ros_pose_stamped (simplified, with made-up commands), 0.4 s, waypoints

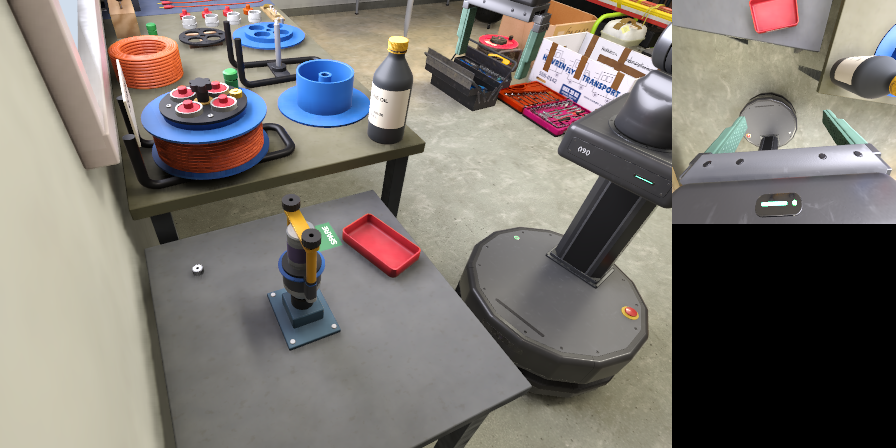R 465 -192 1011, 0 0 -100, 0 -100 0, 110. Base. Camera 1103 176 1265, -48 -55 -69, -78 62 4
pose: {position: {x: 0.4651, y: -0.1921, z: 1.0106}, orientation: {x: -1.000, y: 0.000, z: 0.000, w: 0.000}}
gripper: {position: 0.1100}
base: {forward: 0.0000, left: 0.0000, turn_left: 0.000}

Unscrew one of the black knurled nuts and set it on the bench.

pose: {position: {x: 0.4659, y: -0.1921, z: 1.0102}, orientation: {x: -1.000, y: 0.000, z: 0.000, w: 0.000}}
base: {forward: 0.1188, left: 0.0001, turn_left: -0.001}
